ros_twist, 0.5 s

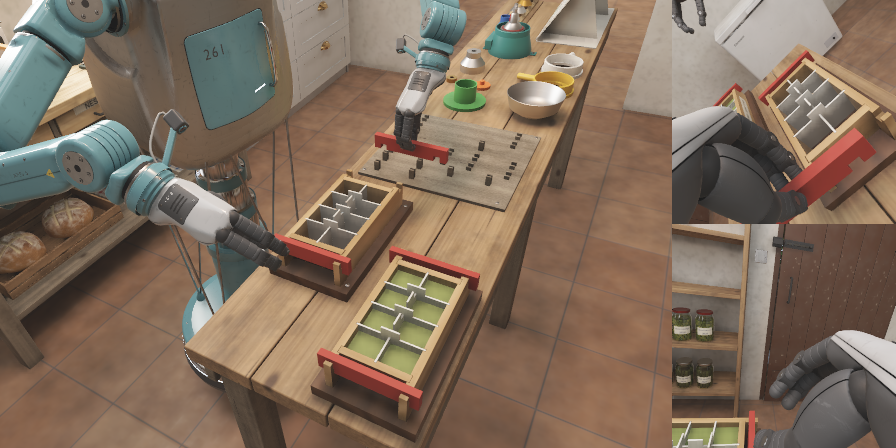R 558 -341 1060, 37 51 -78, 92 -29 25, 30, tips 15 24 124, 24 70 125, 6 69 125. L 467 132 947, 0 1 -100, -17 99 1, 8, tips 15 -37 124, 24 -59 125, 7 -60 125. Base. Camera 939 -640 1479, -51 58 -63, 78 62 -6

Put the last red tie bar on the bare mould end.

right_twist: {linear: {x: 0.000, y: 0.000, z: 0.000}, angular: {x: 0.00, y: 0.00, z: 0.00}}
right_gripper: {position: 0.030}
right_thumb: {thumb_x: 0.000, thumb_y: 0.000, thumb_z: 0.000}
right_index: {index_x: 0.000, index_y: 0.000, index_z: 0.000}
right_middle: {middle_x: 0.000, middle_y: 0.000, middle_z: 0.000}
left_twist: {linear: {x: -0.089, y: -0.111, z: -0.038}, angular: {x: 0.00, y: 0.00, z: 0.00}}
left_gripper: {position: 0.000}
left_thumb: {thumb_x: 0.000, thumb_y: 0.000, thumb_z: 0.000}
left_index: {index_x: 0.000, index_y: 0.000, index_z: 0.000}
left_middle: {middle_x: 0.000, middle_y: 0.000, middle_z: 0.000}
cmd_vel: {linear: {x: 0.000, y: 0.000}, angular: {z: 0.000}}
